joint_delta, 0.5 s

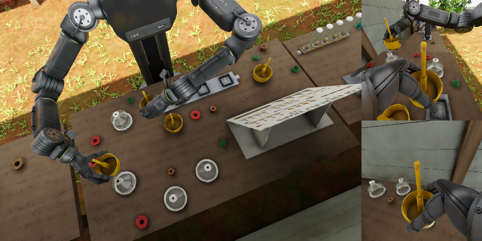R joints 35 56 -20 88 86 -58 25, 589 -322 163, 6 67 -74, 100 -9 0, 80, tips 12 -10 103, 17 85 105, 3 81 105, -10 79 102, -23 79 90. L joints 83 23 -95 99 113 -40 9, 400 -110 135, -53 -26 -81, -44 90 0, 81, tips 13 12 103, 18 -85 106, 3 -81 105, -11 -78 102, -23 -79 90. Torso joints 691. Base. Camera 806 -66 841, -38 7 -92, 36 93 -8

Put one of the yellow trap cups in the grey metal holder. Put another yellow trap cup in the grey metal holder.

R507493496487499497493485t499511502i499491502m500495500r500496500l500500500 L496495503488505495492487t499486504i499508501m501508500r500501500l500500500 B399537501
